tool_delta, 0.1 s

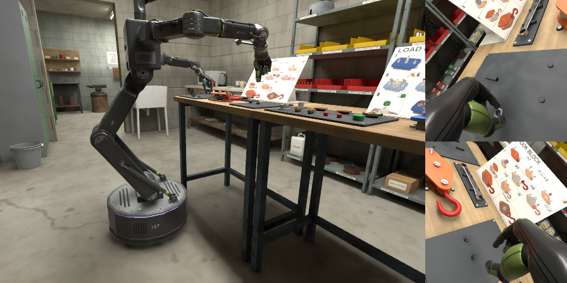R 231 3 1204, 0 100 0, 41 0 91, 14, tips 15 26 124, 15 68 125, 6 44 74, -10 40 66, -21 39 60. L -33 97 1831, 1 100 -1, -99 1 14, 5, tips 15 -33 125, 15 -61 126, 6 -44 65, -9 -41 58, -21 -40 53. Base. Camera 996, 0 26 96, 100 -1 0

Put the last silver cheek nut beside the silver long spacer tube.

R500500500500500500501t500500500i500500500m500500500r500500499l500499499 L506499456499500499495t502484495i502514495m500500498r499500499l500500499 B500500500
